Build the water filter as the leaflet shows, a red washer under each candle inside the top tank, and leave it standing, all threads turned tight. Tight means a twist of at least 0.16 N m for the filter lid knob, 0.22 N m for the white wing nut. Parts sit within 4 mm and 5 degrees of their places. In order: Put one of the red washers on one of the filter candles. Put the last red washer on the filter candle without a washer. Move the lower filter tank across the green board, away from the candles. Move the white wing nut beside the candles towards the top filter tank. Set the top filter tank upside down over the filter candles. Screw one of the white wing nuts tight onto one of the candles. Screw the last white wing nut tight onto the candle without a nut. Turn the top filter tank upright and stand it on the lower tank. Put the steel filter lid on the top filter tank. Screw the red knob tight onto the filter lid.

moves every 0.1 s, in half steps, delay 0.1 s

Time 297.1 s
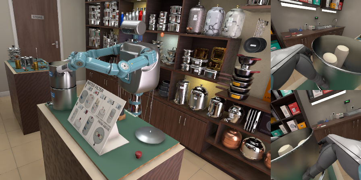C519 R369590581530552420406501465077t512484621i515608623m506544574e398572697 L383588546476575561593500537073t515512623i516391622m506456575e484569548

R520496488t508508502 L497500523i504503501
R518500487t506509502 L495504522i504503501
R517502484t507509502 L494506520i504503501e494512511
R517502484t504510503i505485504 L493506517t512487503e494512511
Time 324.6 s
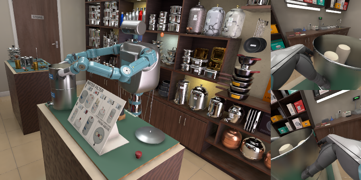C519 R366594582539552424411500455074t517486623i517607623m506544574e398570697 L383594547469575559590502544073t518513623i516394624m506456575e488577547

R495500518i500491503 L507498483t506495501
R491500522t500503501 L510498476t505496500i500501500
R486500526t497496499i500498501 L512498473i499498499
R490500519t496494498i499505498 L509500480t495501500
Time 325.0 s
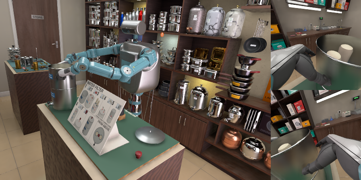C519 R365594586539552424411500454062t519494625i516598626m506544574e398570700 L385594544468575558589502545067t523509623i516397625m506456575e489576546

Ri499507498 Lt492503500
Ri499508497 Lt493503500i500499500
Lt496502500i500499500
hold
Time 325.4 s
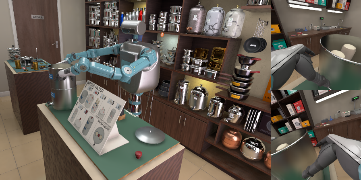C519 R363594588539552424411500454070t515488623i515602625m506544574e398570701 L386594541468575558589502546071t517511623i515395624m506456575e490576545

hold
Ri500504499
hold
hold
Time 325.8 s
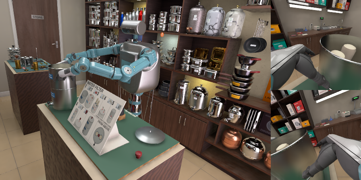C519 R363594588539552424411500454070t515488623i515602625m506544574e398570701 L386594541468575558589502546072t515512623i515394624m506456575e490576545

hold
hold
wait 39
R502474501 L502486501
R503442504 L503470499
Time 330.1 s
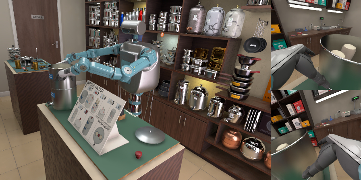C519 R363594588540552424411500454072t515488623i515606624m506544574e398570701 L386594541468575558589502546072t515512623i515394624m506456575e490576545

R511410508 L504452497
R521394516 L506442497
R537390524 L512442495
R551398536 L517446493
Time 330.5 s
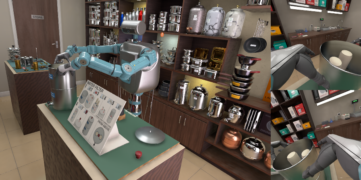C519 R366575591539552424411500454072t515488623i515606624m506544574e396562705 L387583540468575558589502546072t515512623i515394624m506456575e490572543

R568416547 L523454492
R578432553 L525464491
R569446546 L523472492
R550458533e508476540 L517478493
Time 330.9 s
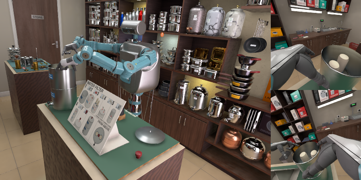C519 R381558600539552424411500455072t515488623i515606624m506544574e397553716 L392574539468575558589502546072t515512623i515394624m506456575e492568540

R526478519
L501496498
hold
L500500500
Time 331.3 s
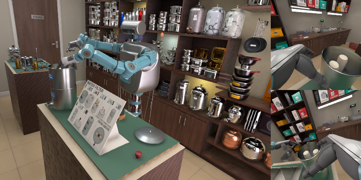C519 R386553604539552424411500454072t515488623i515606624m506544574e398550722 L393572538468575558589502546072t515512623i515394624m506456575e493567539

hold
hold
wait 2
B500505503
R502500501 B499517511
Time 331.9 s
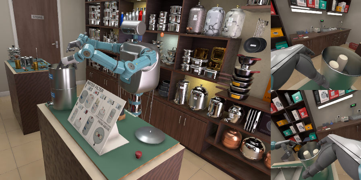C519 R386553604539552424411500454072t515488623i515606624m506544574e398550721 L393572538468575558589502546072t515512623i515394624m506456575e493567539

B497532520
B496545528
B495553533
R502500496 B494557536
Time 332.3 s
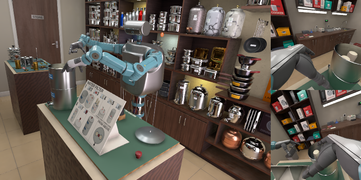C519 R399553583545552427415500448072t515488623i515606624m506544574e402550705 L411572518464575556585502552072t515512623i515394624m506456575e508567528

B494555535
B495549531
B496539525
B498526516
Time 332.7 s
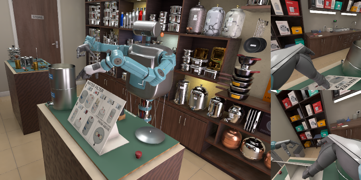C519 R423553553552552432420500440072t515488623i515606624m506544574e413550674 L441572489459575552580502560072t515512623i515394624m506456575e537567510

B499511507
B501508506
B503518512
B504533521
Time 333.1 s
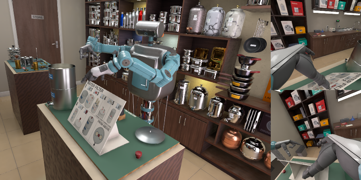C519 R428554546554551433422500437072t515488623i515606624m506544574e417550664 L449572483458575550578502563072t515512623i515394624m506456575e547567504

B505546529
L509502491502500501500 B505555534
B505558536
L499500502 B505555534
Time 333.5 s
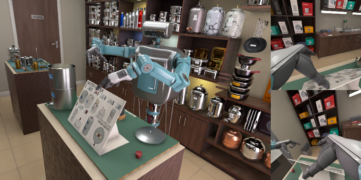C519 R450554518560552439428500430072t515488623i515606624m506544574e426550639 L476572457453575547572502570072t515512623i515394624m506456575e568567490

B505547530
B504536523
B503523514
B501508505
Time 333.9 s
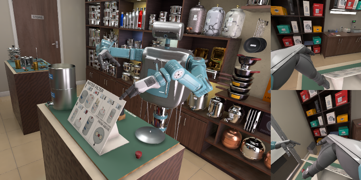C519 R472554495565552444434500425072t515488623i515606624m506544574e438550611 L503572436449575543566502575072t515512623i515394624m506456575e594567476

hold
hold
hold
hold
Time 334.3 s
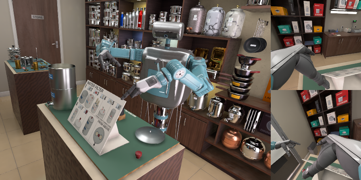C519 R471553495565552444434500424072t515488623i515606624m506544574e439550609 L503572437449575542566502575072t515512623i515394624m506456575e596567475

hold
hold
hold
hold
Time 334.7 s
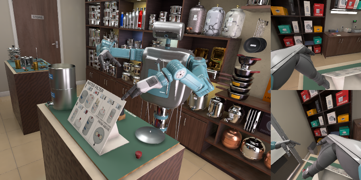C519 R472554495565552444435500424072t515488623i515606624m506544574e439550608 L503572437449575542566502576072t515512623i515394624m506456575e596567475

hold
hold
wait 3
R503502499 L502502501
R520518497503500504500 L516508508499500497500
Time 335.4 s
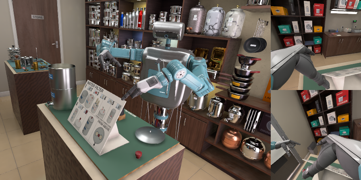C519 R472554495565552444435500424072t515488623i515606624m506544574e440550608 L503572436449575542566502576072t515512623i515394624m506456575e596567475

R540538494505502507500 L534520518496502495500
R561560492513504514500 L551538527491504491500
R574578492520506522500 L563556536488506484500
R577586496524506527500 L565564539487506482500
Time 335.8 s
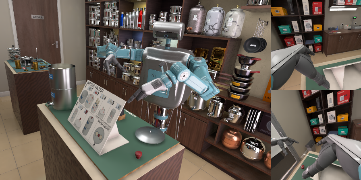C519 R481564494560560447433500426072t515488623i515606624m506544574e440551605 L512578441454579539567502574072t515512623i515394624m506456575e604572475

R573590498524506527500 L567568540484506483500
R572592502524506527500 L567572540484506483500
R571596504526508527500 L566574537485508481500
R567598506527508526500e542506416 L564576536487508482500
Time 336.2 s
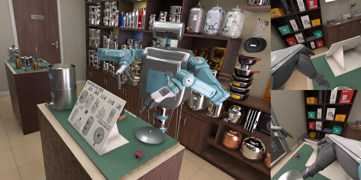C519 R496584494543579457430500429072t515488623i515606624m506544574e444553590 L526593449466589531570502571072t515512623i515394624m506456575e621578477

R562600506526506523500 L562578537486506484500
R556602509525506522500 L560582536485506485500
R554606513523506521500 L556584535487506486500
R547608514519504519500 L549588531489506487500
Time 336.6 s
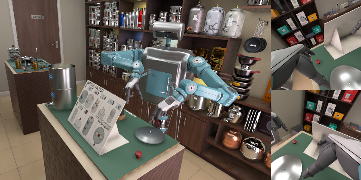C519 R509606496527592471426500433072t515488623i515606624m506544574e454556573 L540611456478595522573501568072t515512623i515394624m506456575e635581481

R541610513517504516500 L544592528490504488500
R531614514514502512500 L537596524493502492500
R523612512510502507500 L529598518496502495500
R513594509 L519584510
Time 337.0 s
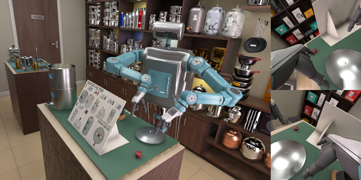C519 R516630500516597481425500434072t515488623i515606624m506544574e465566563 L549631462485597517575500566072t515512623i515394624m506456575e645583487

R506570506 L511564506
R503538504 L504536502498500499500
R502514501
L500500500
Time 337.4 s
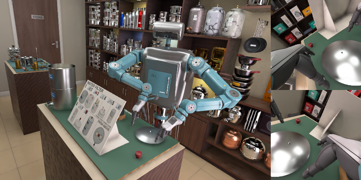C519 R518642501515597482424500435072t515488623i515606624m506544574e469575562 L551642463486598516575500566072t515512623i515394624m506456575e646587490

hold
hold
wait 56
R501508498 L499508502
R504516497 L498518504
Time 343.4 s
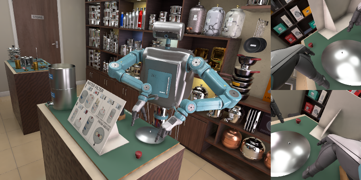C519 R518642501516597482424500435072t515488623i515606624m506544574e469575562 L551642463486598515575500566072t515512623i515394624m506456575e646587490

R506526497 L494528506
R507532495 L494532506
R507534495 L494534506
R507532495 L494534508
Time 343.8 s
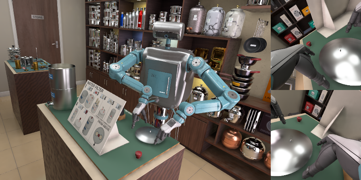C519 R519647500516597482424500435072t515488623i515606624m506544574e472578562 L550647464486598516575500566072t515512623i515394624m506456575e645590491

R506522494 L493524510
R506510492 L494510508
R509502491 L493502510
R509500491 L492502511
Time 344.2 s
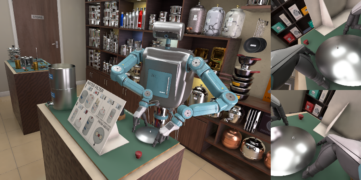C519 R520652499516597482424500435072t515488623i515606624m506544574e474580561 L549652465486598515575500566072t515513623i515394624m506456575e644592492

R507500490 L493502510
R507500490 L493502510
R506500492t501500500 L493502510
R506500494 L494502508
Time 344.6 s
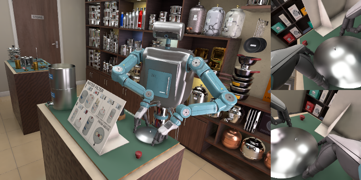C519 R522652497516597482424500435072t514488623i515606624m506544574e476580560 L547652467486598515575500566073t514513623i515394624m506456575e643594492

L494502506t503499501
Rt503501500 Lt504499501i502501501
Rt504502500i502499500 Lt506498501
Rt505502500 Li503501501
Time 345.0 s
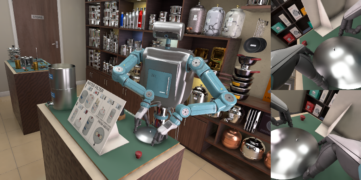C519 R522652496515597482424500435073t513487622i514606623m506544574e477581559 L547652468487598515575500566073t512513622i514394623m506456575e642594492

Ri502499501 Lt506498501
R502500496t506503501i502499501 Lt506498501i503502501
Rt506505502 Lt507498501
Rt507506502i503498501 Lt507497501
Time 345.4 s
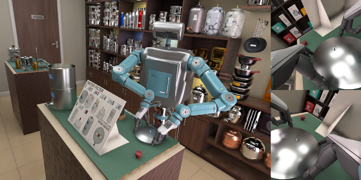C519 R522652496515597482424500435073t513487622i515607623m506544574e477581559 L547652467487598515575500566073t514514622i515394624m506456575e642594492

Ri503497501
Rt507506502
R503500495t507505501
L494500506t507496502
R503496495t507504501i502497501 L494498506
R503492495t508504501i502495501 L494494506t507495502
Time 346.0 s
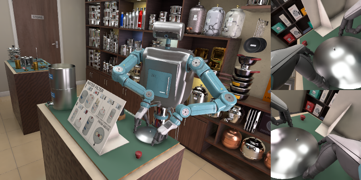C519 R522652496516597483424501434072t514488622i515607623m506544574e477580560 L547652467487598515575500566073t514514622i515394624m506456575e643594492

R503488495t508504501i502494502 L494490506
R505478496i502492502 L494480506i503502501e499500502
R505458496i502491503 L494460506
R505438496t509504501i502489503 L494440508
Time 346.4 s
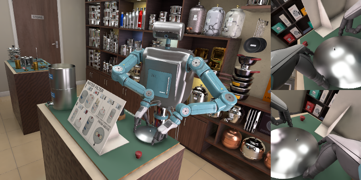C519 R522650496515597483424500434071t514489622i515606623m506544574e476579559 L547650467487598515575500566072t515513623i515394624m506456575e643593492

R500418496i502488503 L489420508
R495406497i502487503 L482408508t507495502
R485404499i502486504 L474404511t508495502
R479412500t509505501 L467412512
